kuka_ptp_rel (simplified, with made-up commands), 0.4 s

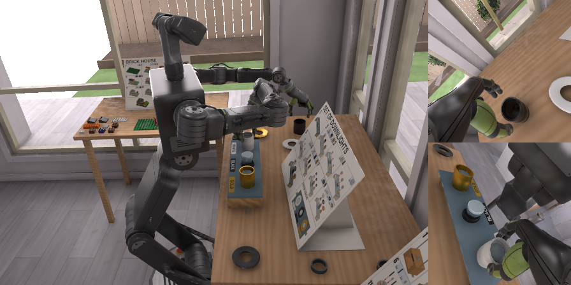R joints 80 -13 -93 69 114 -103 -115, 303 110 942, 0 -1 -100, -93 -37 0, 52, tips 15 12 124, 24 79 125, 6 80 125, -10 40 65, -21 40 59. L joints 62 45 -63 76 69 -54 1, 615 266 916, 0 1 -100, -90 43 0, 66, tips 15 -7 125, 24 -88 126, 6 -87 126, -10 -40 66, -22 -39 60. Torso joints 462. Base. Camera -52 -1200 1752, 13 84 -52, 98 -21 -8

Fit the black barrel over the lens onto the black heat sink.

R: PTP_REL {A1 -2.48, A2 14.59, A3 3.13, A4 15.84, A5 -1.08, A6 24.35, A7 38.75}
R: GRIP(35.7)
R: SET_thumb({thumb_x 0.9, thumb_y 5.0, thumb_z -1.1})
R: SET_index({index_x -0.2, index_y -6.5, index_z -0.5})
R: SET_middle({middle_x -0.8, middle_y -5.3, middle_z -0.5})
R: SET_ring({ring_x 0.0, ring_y -0.1, ring_z -2.4})
R: SET_little({little_x 0.8, little_y 1.1, little_z -1.2})
L: PTP_REL {A1 -0.09, A2 0.05, A3 0.01, A4 0.01, A5 0.01, A6 0.10, A7 -0.04}
L: GRIP(65.5)
